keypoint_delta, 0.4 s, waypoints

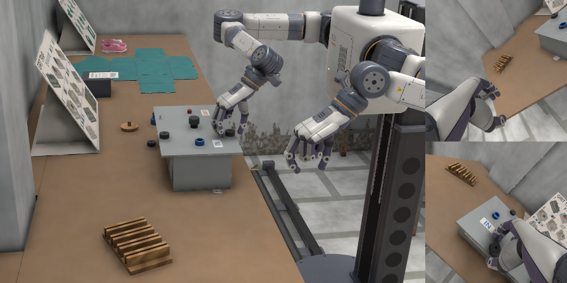R 68 621 1491, -1 100 0, -94 -1 -34, 42, tips 15 18 125, 24 76 125, 7 76 125, -10 40 66, -21 39 59. L 222 533 1100, 0 100 0, 99 0 17, 42, tips 15 -18 124, 24 -76 126, 7 -75 126, -10 -40 66, -22 -40 59. Base. Camera 752, 1 40 92, 100 -3 0

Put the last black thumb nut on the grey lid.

R500477500t500500500i500500500m500500500r500500500l500500500 L500500500496500499504500501t500500500i500500500m500500500r500501499l500500499 B500500500
